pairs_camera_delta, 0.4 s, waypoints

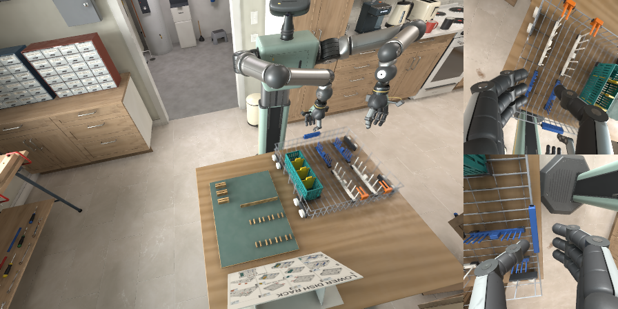R 476 -167 1214, 7 60 80, -24 -77 60, 34, tips 0 -26 145, 23 26 146, 0 25 147, -23 25 147. L 681 -151 1000, 12 84 53, -84 37 -40, 40, tips 0 30 145, 23 -28 147, 0 -28 147, -23 -28 147. Base. Camera 1014, -10 -66 -75

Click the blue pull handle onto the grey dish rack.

R: position x=-14 y=-49 z=-29 rotation rx=+0.2 ry=-0.2 rz=+0.1 grip=+16 thumb thumb_x=+0 thumb_y=-9 thumb_z=+0 index index_x=+0 index_y=+7 index_z=+0 middle middle_x=+0 middle_y=+7 middle_z=+0 ring ring_x=+0 ring_y=+7 ring_z=+0 | L: position x=+0 y=+0 z=+0 grip=+1 thumb thumb_x=+0 thumb_y=+0 thumb_z=+0 index index_x=+0 index_y=+0 index_z=+0 middle middle_x=+0 middle_y=+0 middle_z=+0 ring ring_x=+0 ring_y=+0 ring_z=+0 | base forward=+0 left=+0 turn_left=+0.0
